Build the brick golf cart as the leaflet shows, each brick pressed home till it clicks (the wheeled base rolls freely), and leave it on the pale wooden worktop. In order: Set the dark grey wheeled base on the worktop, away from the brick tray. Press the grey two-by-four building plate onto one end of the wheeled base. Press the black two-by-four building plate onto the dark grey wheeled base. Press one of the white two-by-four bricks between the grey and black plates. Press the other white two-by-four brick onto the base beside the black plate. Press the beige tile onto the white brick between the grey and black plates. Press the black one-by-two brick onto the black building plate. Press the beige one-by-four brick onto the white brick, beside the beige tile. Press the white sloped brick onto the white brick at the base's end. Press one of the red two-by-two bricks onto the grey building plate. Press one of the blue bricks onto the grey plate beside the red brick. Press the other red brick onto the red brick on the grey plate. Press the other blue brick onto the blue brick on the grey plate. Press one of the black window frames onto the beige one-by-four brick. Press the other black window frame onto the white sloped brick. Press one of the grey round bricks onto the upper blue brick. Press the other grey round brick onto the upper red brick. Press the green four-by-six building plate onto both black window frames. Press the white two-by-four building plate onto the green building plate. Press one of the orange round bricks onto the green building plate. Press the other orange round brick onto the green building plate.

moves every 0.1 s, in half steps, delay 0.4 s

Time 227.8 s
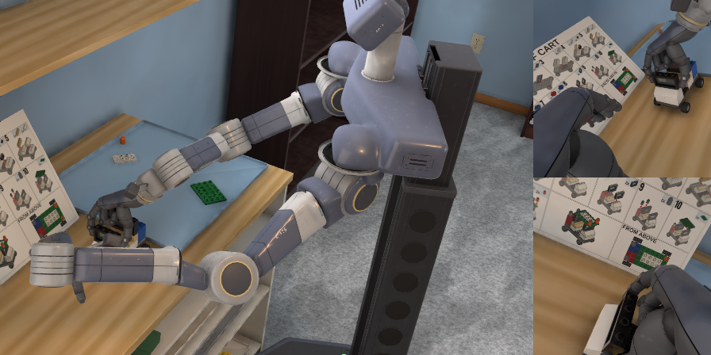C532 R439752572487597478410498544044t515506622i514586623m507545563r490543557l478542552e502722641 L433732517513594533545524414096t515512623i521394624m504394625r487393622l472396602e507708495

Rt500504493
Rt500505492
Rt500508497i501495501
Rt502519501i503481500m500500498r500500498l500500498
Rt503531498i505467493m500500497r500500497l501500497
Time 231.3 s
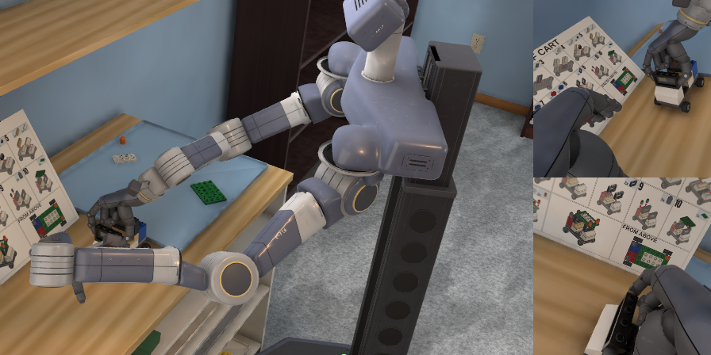C532 R439752572486596474410498544039t515510617i514582617m507545563r490542556l478542551e503723644 L433732517513594533545524414096t515512623i521394624m504394625r487393622l472396602e507708495

R501488502t501499501i500501501m500500501r500500501l500499501
R503476501t500498501i500502501m500499506r500500503l501498503
R503464501t500498500i501503500m500498507r500499504l501498505
R502456503m500499507r500498507l500499503
R502454503t500499500i500502500m500500506r500499505
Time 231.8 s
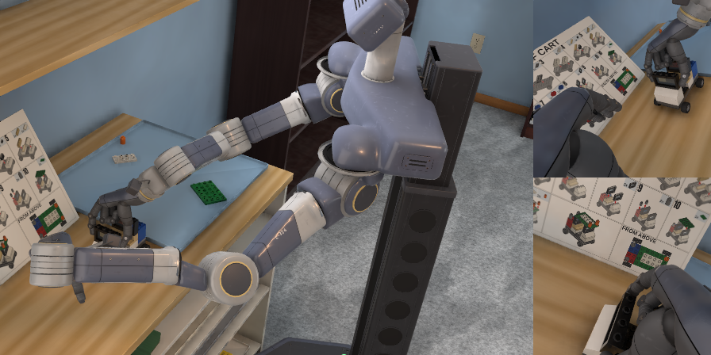C532 R439751572485596474410498544044t515507624i514586624m507545563r490542556l478542551e502722643 L433732517513594533545524414096t515512623i521394624m504394625r487393622l472396602e507708495

R503470501i500501500r500501503l500500502
R503490501r500500502
hold
Rl500500502
R501496502t500501498i500497495r500500501l501499503
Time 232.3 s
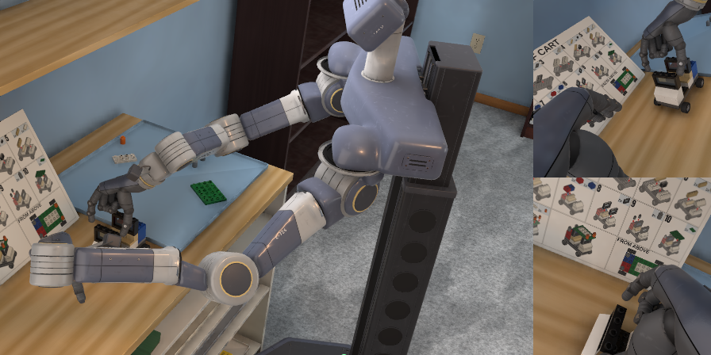C532 R439742572485596474410498544046t515505624i515589625m507543572r490540563l478540555e500719643 L433732517513594533545524414096t515512623i521394624m504394625r487393622l472396602e507708495

R503482505t501507493i501489483r500500501l501499502
R507470514t501511484i501489484
R516476542502500499500t500509485i501491490e496496531
R525492572505502497500t500509490i501490498e506510553
R532508589505504497500t501510496i501494499e518526564
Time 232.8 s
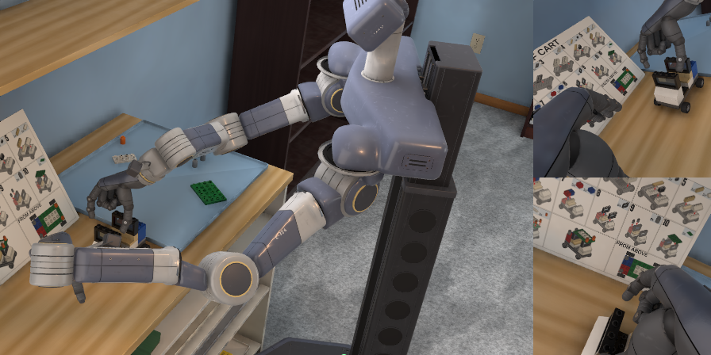C532 R439741572485596474410498544046t515505624i515588624m507543574r490540565l478540559e500718642 L433732517513594533545524414096t515512623i521394624m504394625r487393622l472396602e507708495

R535520594506504498500i501494500e528534568
R535526594508502497500t500502500e533534569
R534524595507502496500t500499500i500498500e538532566
R534524595507504496500t500499500e544532564
R535524594507504496500t501503500e549530561
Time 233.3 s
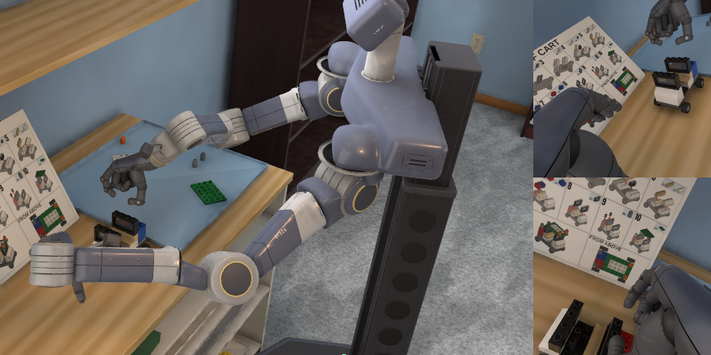C532 R444737586486596477411498546021t516520607i517570608m507543574r490540566l479539560e502720653 L433732517513594533545524414096t515512623i521394624m504394625r487393622l472396602e507708495

R535524594507502496500t500504498i501495498r500500499l500500499e556528559
R534524595507502496500t500503500i500499500r500499500l500500501e562526558
R533524593507504496500t500504499i501496499r500500499l500500499e566524553
R533524593508504497500t500500501i499502501r500500501l500500501e572524548
R534524595506502498500e577522545
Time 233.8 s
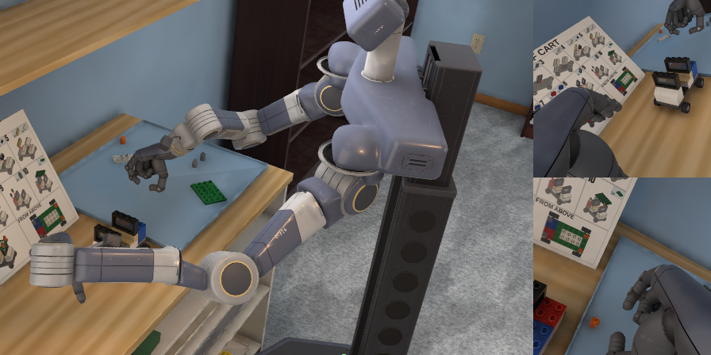C532 R455745615489598484413498548015t517525607i517567608m507543574r490540566l479539559e514730672 L433732517513594533545524414096t515512623i521394624m504394625r487393622l472396602e507708495

R534524595505504497500e581520540
R535524594507504496500i500501500e582516530
R535524594507502496500e584512526
R534524595507504496500e584508522
R534524595507504496500l500500499e580504517
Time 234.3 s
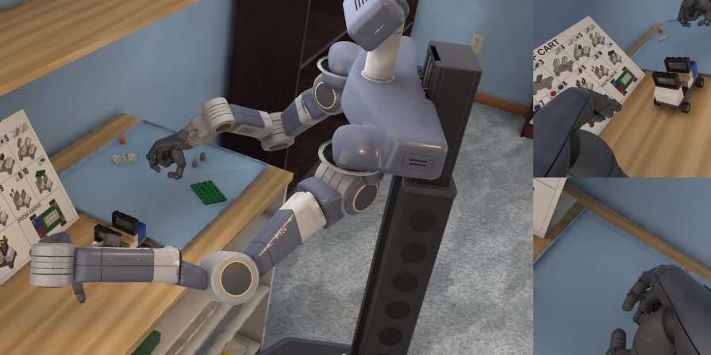C532 R464752642491599490414497551013t517527606i517566608m507543574r490540566l479539560e534737687 L433732517513594533545524414096t515512623i521394624m504394625r487393622l472396602e507708495

R534524595507504496500e578500513
R533524593505504497500e576496510
R533522591505504497500e569492507
R531522585505502497500e559492507
R523516564505502497500e541494504
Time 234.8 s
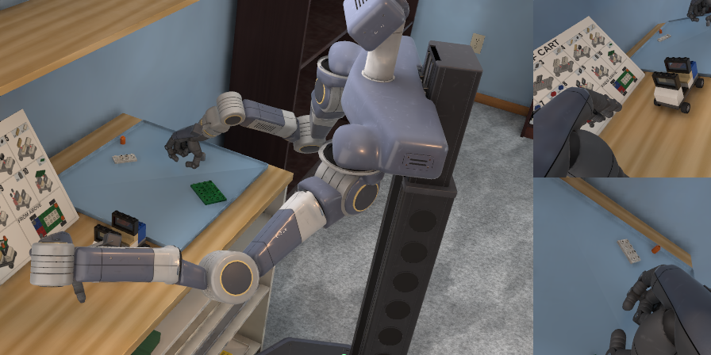C532 R473759668495600496415498553013t517527607i517567608m507543574r490540566l478539560e558740693 L433732517513594533545524414096t515512623i521394624m504394625r487393622l472396602e507708495

R516510542e524494504
R509504521
hold
hold
hold
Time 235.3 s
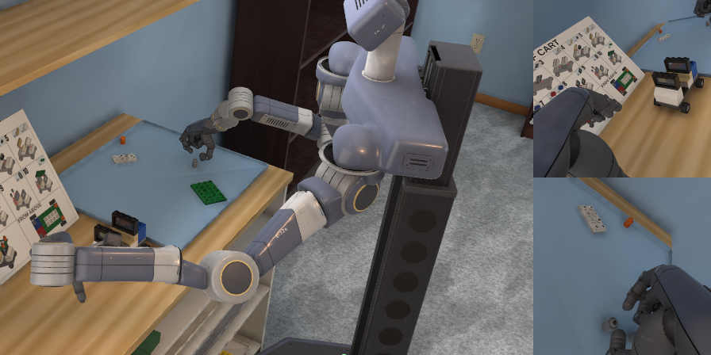C532 R480764689498600500417498555013t517527607i517567608m507543574r490540566l478539559e576739695 L433732517513594533545524414096t515512623i521394624m504394625r487393622l472396602e507708495

hold
hold
R502500499
hold
R502500499
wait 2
R498512494503500501500
R495524489
R496530491
R499528496
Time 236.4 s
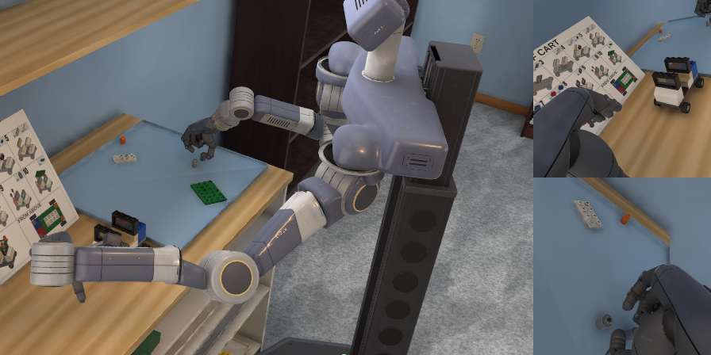C532 R481765691498600501417498555013t517527607i517567608m507543574r490540566l478539559e578738695 L433732517513594533545524414096t515512623i521394624m504394625r487393622l472396602e507708495

R499516498
hold
hold
hold
Rt500505500i500495500
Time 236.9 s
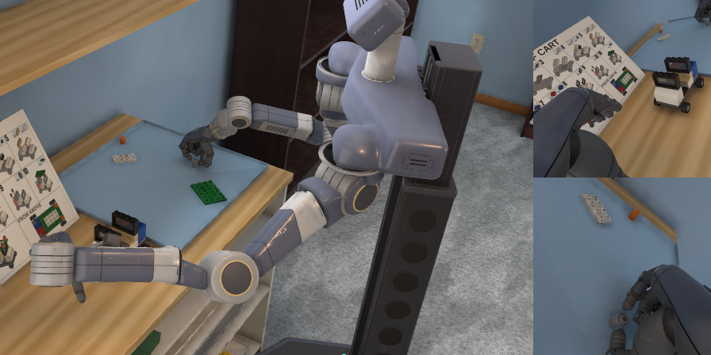C532 R480771689498600502417497555013t517527607i517567608m507543574r490540566l478539559e578741692 L433732517513594533545524414096t515512623i521394624m504394625r487393622l472396602e507708495

hold
R503500501i500495500
Rt500502500i500495500
Ri500495500
Rt500502500i500499500
Rt500500499i500499499r500500499
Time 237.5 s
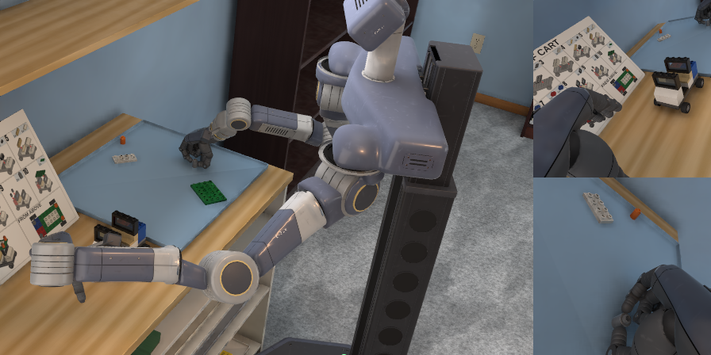C532 R480772689498600502417497555007t517531607i518562608m507543574r490540566l478539559e578741692 L433732517513594533545524414096t515512623i521394624m504394625r487393622l472396602e507708495

Rt501502498i501496498m500500498r500500497l501500498
Rt501504497i501494497m500500497
Rm500500497r500500497l501501497
Rt500506498i501493497m500500497r500500497
Rm500500497r500500497l501500498
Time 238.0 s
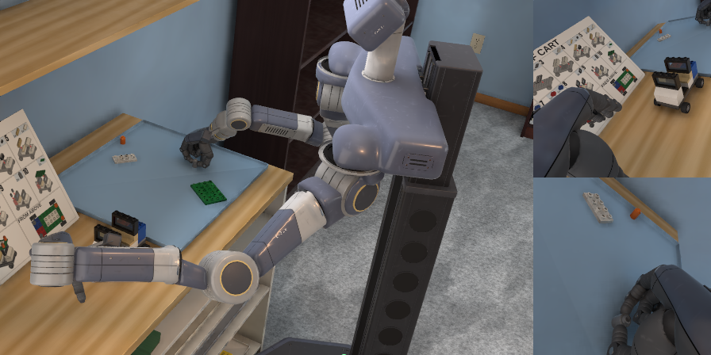C532 R480772689498600502417497555005t517532607i518560608m507543574r490540566l478539559e578741692 L433732517513594533545524414096t515512623i521394624m504394625r487393622l472396602e507708495

Rt500505498m500500497r500500497l500500498
Rm500500497r500500497l500500498
hold
R503496501m500500497r500501497l500501498
R502490499
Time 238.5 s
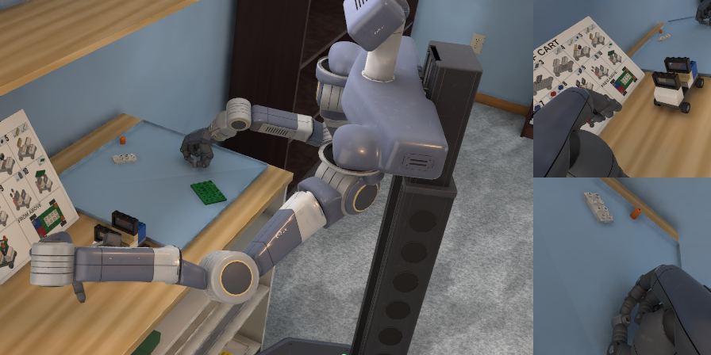C532 R480772689498600502417497555003t518533606i518559608m507543569r490540562l479540556e578741692 L433732517513594533545524414096t515512623i521394624m504394625r487393622l472396602e507708495

R501482497
R500472493m500501498r499501499l500501499
R494470473500498500500
R486474442500494500500e457500507
R482478418500494500500m500501500r500502499l500500499e442502502
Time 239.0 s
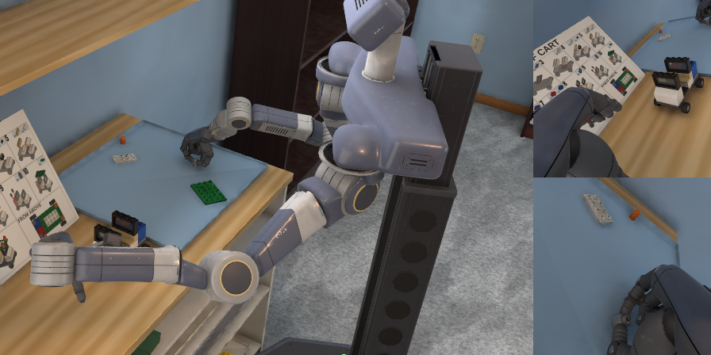C532 R480771689498600502417497555003t518533606i518559608m507543564r491541557l479541552e578741692 L433732517513594533545524414096t515512623i521394624m504394625r487393622l472396602e507708495

R479480409500494500500e429506494
R478482404500492500500e422506487
R478482404500492500500e418502484
R478482404500492500500e415498479
R478482404500492500500e411494474
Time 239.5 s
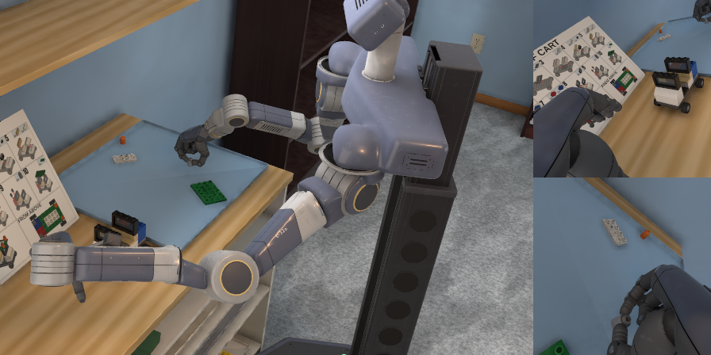C532 R477764677498600502415497553004t518533606i518559608m507545563r490542556l478542551e568741694 L433732517513594533545524414096t515512623i521394624m504394625r487393622l472396602e507708495

R478482404498492501500e411490470
R478482404498494501500e411486463
R478482404500492500500e414482456
R479484402500492500500e419478450
R480484403498492501500e425476444
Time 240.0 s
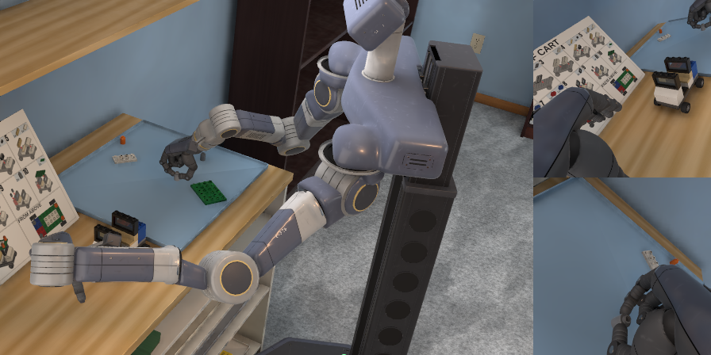C532 R470759650498600502411497546004t518533606i518559608m507545563r490543556l478542551e545741689 L433732517513594533545524414096t515512623i521394624m504394625r487393622l472396602e507708495

R478482404498492501500e430474441
R478482404498492501500e436472435
R478482404500492500500e442470430
R480482408500492500500e450470430
R481482412498492501500e459470434
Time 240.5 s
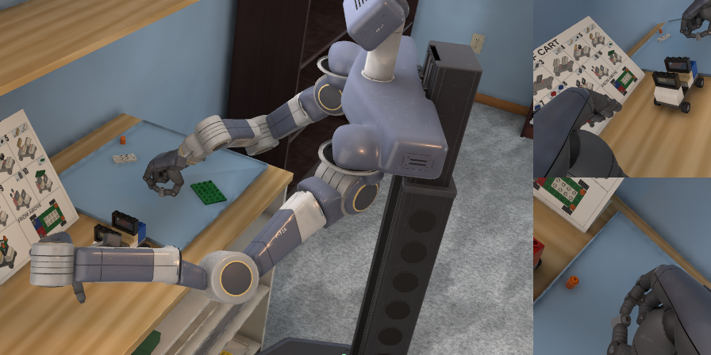C532 R463754621498600502408497539004t518533606i518559608m507545563r490543556l478542551e522736676 L433732517513594533545524414096t515512623i521394624m504394625r487393622l472396602e507708495

R486492431498494501500e473478448
R491508458
R498514482498498501500
R501508497
R501502502
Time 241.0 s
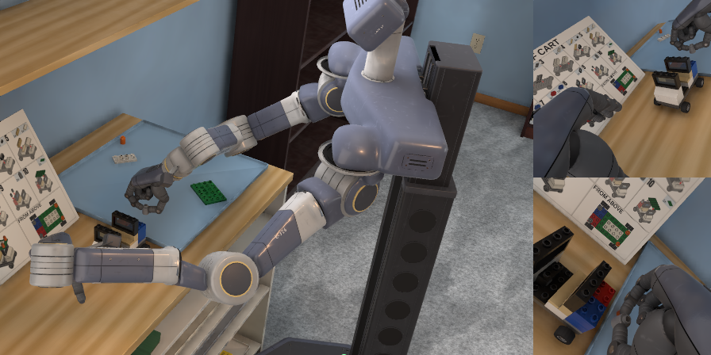C532 R456750595498600502406497533004t518533606i518559608m507545563r490543556l478542551e507727657 L433732517513594533545524414096t515512623i521394624m504394625r487393622l472396602e507708495

hold
R503498501
hold
hold
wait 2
Ri502492495
